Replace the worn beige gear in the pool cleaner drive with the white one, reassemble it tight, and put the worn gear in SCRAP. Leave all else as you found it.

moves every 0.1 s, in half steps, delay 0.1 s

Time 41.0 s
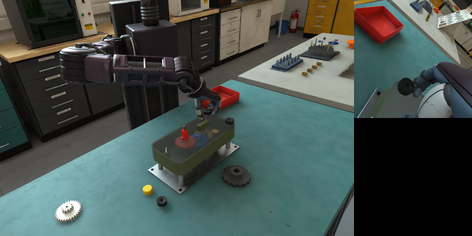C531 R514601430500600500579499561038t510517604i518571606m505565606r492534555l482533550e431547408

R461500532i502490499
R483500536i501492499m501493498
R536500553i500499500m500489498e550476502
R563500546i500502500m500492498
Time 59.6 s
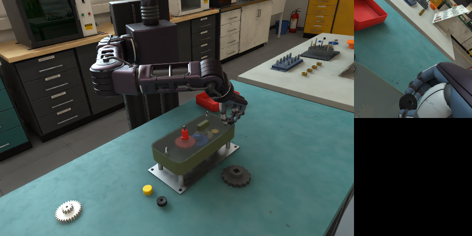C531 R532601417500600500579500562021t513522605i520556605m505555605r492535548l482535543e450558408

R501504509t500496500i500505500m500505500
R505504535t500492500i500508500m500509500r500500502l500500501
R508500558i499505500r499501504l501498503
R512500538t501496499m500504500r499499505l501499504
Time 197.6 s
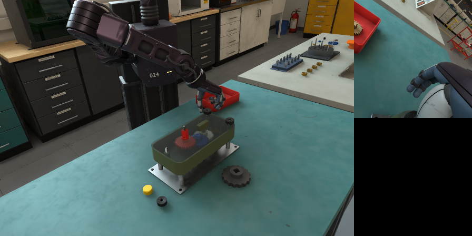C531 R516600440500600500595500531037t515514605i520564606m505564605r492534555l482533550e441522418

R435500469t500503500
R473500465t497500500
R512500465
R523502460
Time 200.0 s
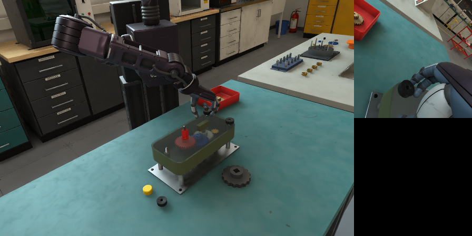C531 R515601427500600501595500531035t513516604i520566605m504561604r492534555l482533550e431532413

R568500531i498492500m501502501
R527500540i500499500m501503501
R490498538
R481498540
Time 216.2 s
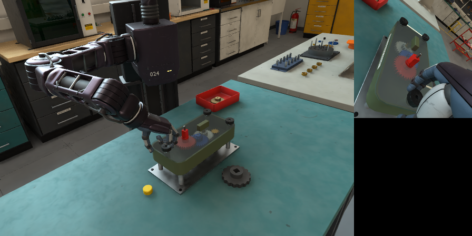C531 R481600384500600500592500538041t513516604i522571606m506567606r492534555l482533550e408554412

R533502477i498491499m499492498
R572502513i498488500m500499500
R565498538m500503500
R521496541i500499500e492488503
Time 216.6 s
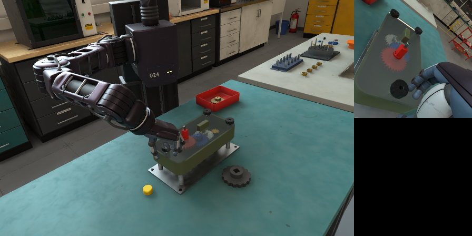C531 R489601382500600501593500537033t513515604i519562605m505561605r492534555l482533550e416555409

R484498537i501502500
R478500539
R486500546t508500501
R492498552t513503501
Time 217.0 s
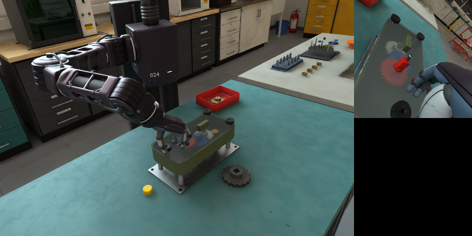C531 R487601389500600499593500537043t503508604i520563605m505564605r492534555l482533550e409553411

R468498527t514509501
R432498489t508509500
R439500464t500502500
R483500465t497500500e509496496
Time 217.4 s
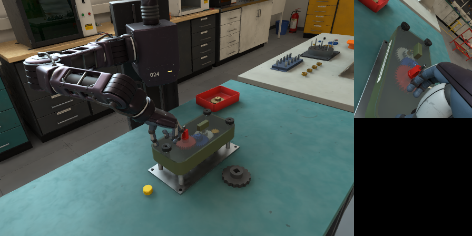C531 R479600391500600500593500537035t517516605i520564605m505564605r492534555l482533550e402555415

R519500468t496499500m500498500e533492487
R525500459m498495500e536498485
R515502451m498492499
R506502452i499498500m498490499
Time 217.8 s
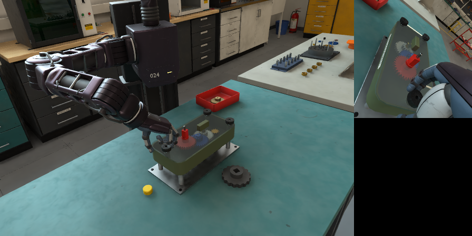C531 R481600385500600500592500538040t513516605i522568606m506569606r492534555l482533550e408554412

R532502480i497491500m499494499
R572500513i497488500m500499500
R572498528i499493499m500502500
R540498519i500499500
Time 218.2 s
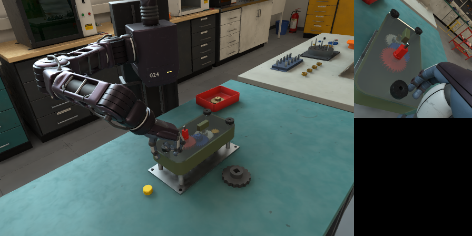C531 R489601382500600500593500537034t513516605i519562606m505561605r492534555l482533550e417554409

Ri501502500
hold
hold
R490500514
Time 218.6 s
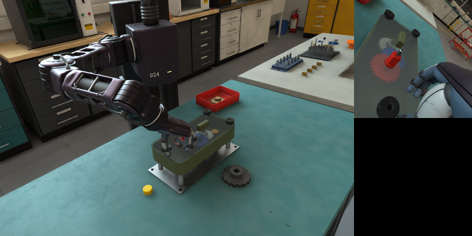C531 R491601383500600500593500537035t513516605i520563605m505563605r492534555l482533550e417554409

R480498528e468488510
R476498536e462492512
R482498541t504499500e465496512
R490498548t509500501e471496510
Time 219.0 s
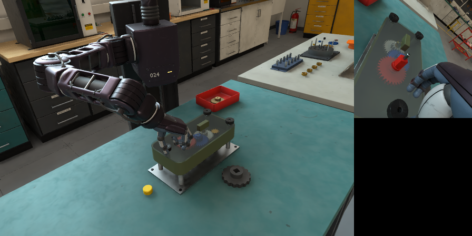C531 R488601388500600500593500537041t504510604i520564605m505563605r492534555l482533550e411553411

R491498547t512505501
R461498517t511509500
R429500481t503506500
R446500464t498501500
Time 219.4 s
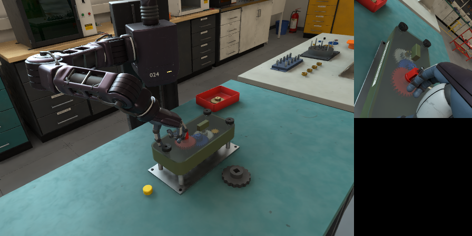C531 R482600392500600499593500537036t516515605i520564605m505563605r492534555l482533550e403554414

R493500466
R522500465
R524500457
R512502453t499500500m497490499e533496487
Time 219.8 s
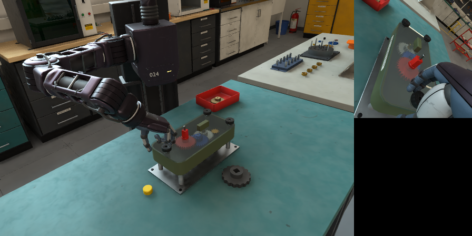C531 R480600386500600500592500538040t513515605i521565606m507571606r492534555l482533550e407555412

R508502456m498490498
R541502486i497490500m500495499
R574502520i497488499m501501500
R559498540
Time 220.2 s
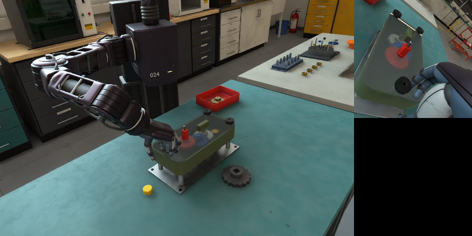C531 R485601381500600501593500537035t513515605i520565606m505561605r492534555l482533550e415554410

R512496538i500499500
R480498538i501502500e466488511
R479498541t503500500m500501500e465490512
R490498548t508500500
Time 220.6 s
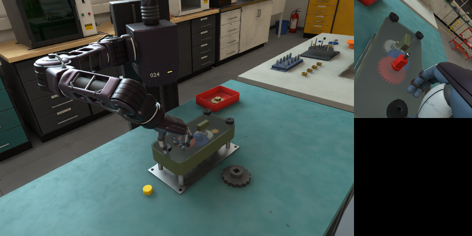C531 R488601388500600499593500537039t503511604i520563605m506563605r492534555l482533550e411553411

R491498547t513505500
R462500519t512510500
R430500483t505507500
R446500464t499501500
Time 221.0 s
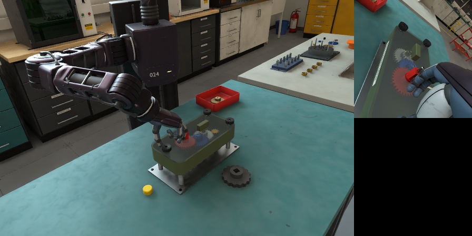C531 R480601391500600500593500537035t516516604i520563605m506564605r492534555l482533550e403554414

R491500465t497499500
R522500465t497498500
R524500457t498499500m498495499e538498484
R510502452m497491498e533496487
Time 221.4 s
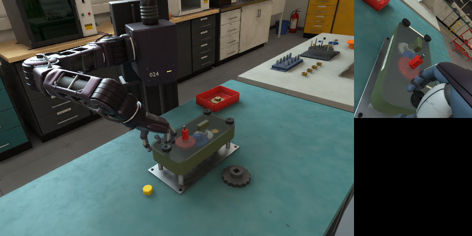C531 R481600385500600501592500538041t513515604i521567605m507570606r492534555l482533550e407554412

R508502456m498490498
R541502486i497490500
R572500521i498488500m500500501
R556498539i499495500m500503501
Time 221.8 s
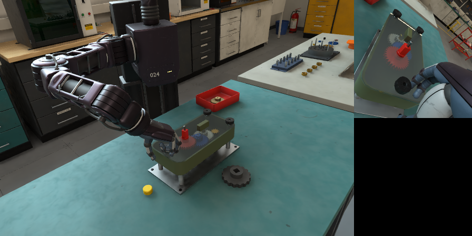C531 R488601382500600501593500537034t513515604i519563605m505561604r492534555l482533550e415554410

R513498540i501500500
R482498537i501502500e466488511
R479498541e465492512
R490498548t508501501i500501500e471494510
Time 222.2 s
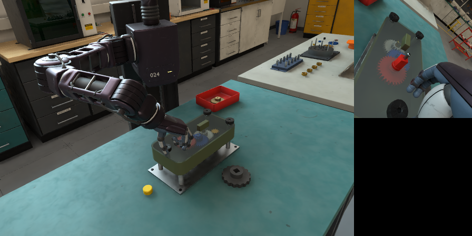C531 R488601387500600499593500537038t504513604i520563605m505564605r492534555l482533550e411553411

R491498547t512505501e475496510
R461498517t511510500
R429500481t505507500
R445500462t499502500
